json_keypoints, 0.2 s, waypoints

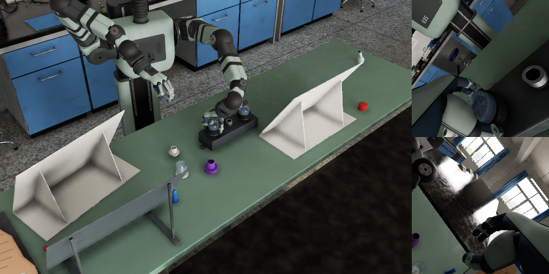R 555 -114 308, 31 12 -94, 88 35 33, 29, tips 12 18 104, 20 60 105, 5 60 105, -8 34 56. L 515 99 74, 1 -1 -100, 92 39 0, 54, tips 11 -5 104, 19 -72 105, 4 -71 106, -8 -36 47. Base. Camera 1681 -561 1097, -69 37 -62, 47 88 0
{"right": {"points": [517.6, -129.4, 420.8, 533.1, -123.0, 299.4, 576.2, -105.9, 315.8], "thumb": [12.4, 18.2, 104.3], "index": [20.1, 59.8, 105.4], "middle": [5.2, 60.1, 105.5], "ring": [-8.4, 33.6, 55.6]}, "left": {"points": [514.3, 99.8, 194.0, 549.1, 113.6, 74.1, 480.8, 84.5, 73.9], "thumb": [11.5, -4.5, 104.5], "index": [19.2, -71.7, 105.2], "middle": [4.1, -71.1, 105.9], "ring": [-8.2, -35.8, 46.8]}, "base": [0.0, 0.0, 0.000]}

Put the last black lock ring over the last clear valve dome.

{"right": {"points": [517.9, -128.1, 420.9, 533.4, -121.8, 299.5, 576.3, -104.8, 315.8], "thumb": [12.2, 18.0, 104.6], "middle": [5.2, 59.7, 105.5], "ring": [-8.4, 33.6, 56.3]}, "left": {"points": [515.1, 100.9, 194.3, 547.4, 120.1, 74.4, 484.2, 80.5, 74.2], "thumb": [13.0, -4.0, 104.5], "index": [19.2, -72.6, 105.2], "middle": [4.4, -70.4, 105.8], "ring": [-8.1, -35.9, 46.7]}, "base": [0.0, 0.1, 0.000]}
